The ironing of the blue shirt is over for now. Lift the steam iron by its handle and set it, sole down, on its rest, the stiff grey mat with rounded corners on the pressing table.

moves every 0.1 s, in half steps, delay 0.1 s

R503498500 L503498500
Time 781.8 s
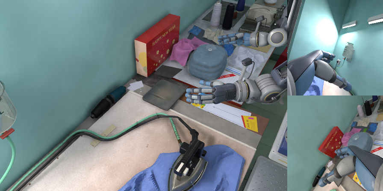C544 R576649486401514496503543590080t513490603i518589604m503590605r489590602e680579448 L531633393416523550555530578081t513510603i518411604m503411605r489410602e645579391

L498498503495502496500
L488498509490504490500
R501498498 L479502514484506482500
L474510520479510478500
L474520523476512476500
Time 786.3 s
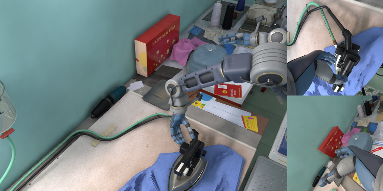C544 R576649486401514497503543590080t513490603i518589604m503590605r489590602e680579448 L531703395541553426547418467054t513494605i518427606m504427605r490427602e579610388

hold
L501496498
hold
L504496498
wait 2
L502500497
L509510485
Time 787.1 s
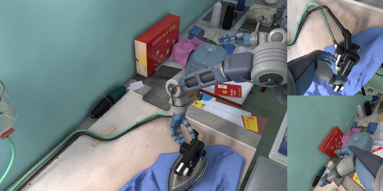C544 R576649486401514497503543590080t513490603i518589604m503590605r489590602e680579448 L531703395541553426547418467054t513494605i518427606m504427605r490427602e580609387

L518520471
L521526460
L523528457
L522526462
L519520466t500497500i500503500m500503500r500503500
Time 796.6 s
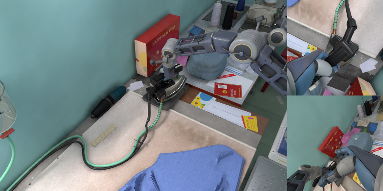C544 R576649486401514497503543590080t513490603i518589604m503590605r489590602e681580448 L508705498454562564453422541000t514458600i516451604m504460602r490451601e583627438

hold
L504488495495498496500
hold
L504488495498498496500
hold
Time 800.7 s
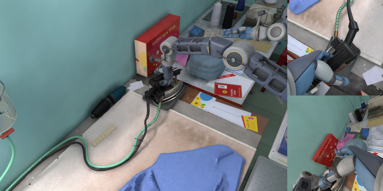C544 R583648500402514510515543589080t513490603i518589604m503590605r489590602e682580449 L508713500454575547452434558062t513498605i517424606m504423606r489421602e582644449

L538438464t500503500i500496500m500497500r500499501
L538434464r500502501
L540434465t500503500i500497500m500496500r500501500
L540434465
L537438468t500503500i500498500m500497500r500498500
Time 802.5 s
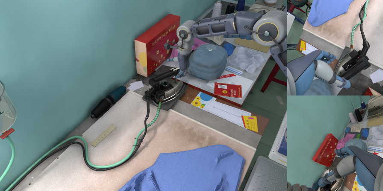C544 R583648500402514510515543589080t513490603i518589604m503590605r489590602e681579449 L524687486453575547453434558076t512505604i517417606m504417606r489417602e598609437

hold
hold
hold
hold
hold
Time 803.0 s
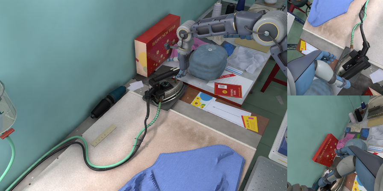C544 R583648500402514510515543589080t513490603i518589604m503590605r489590602e681579449 L524687486453575547453434558076t512505604i517417606m504417606r489417602e598609437

done
